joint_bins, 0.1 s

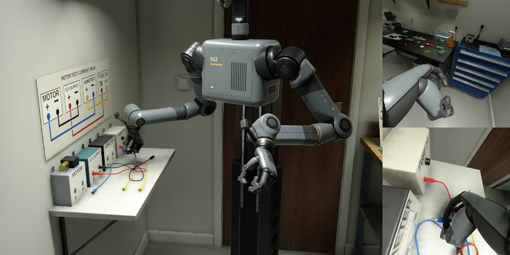R joints -36 12 21 118 10 -94 156, 197 -537 973, 46 -15 -87, -89 -11 -45, 1, tips 17 33 108, 25 55 109, 6 45 64, -14 43 56. L joints -21 36 -17 132 -12 -70 119, 474 301 1118, 56 -33 -76, -36 -92 13, 12, tips 17 -27 107, 26 -66 109, 6 -43 75, -13 -40 67. Torso joints 899. Base. Camera 1417 866 1611, -74 -61 -27, -63 78 -1

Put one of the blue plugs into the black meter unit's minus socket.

128 128 128 128 128 128 128 0 128 126 129 128 130 130 128 128 128 128 128 128 128 128 128 128 128 128 128 31 128 128 128 128 128 128 128 128 128 128 128 128 128 128 128 128
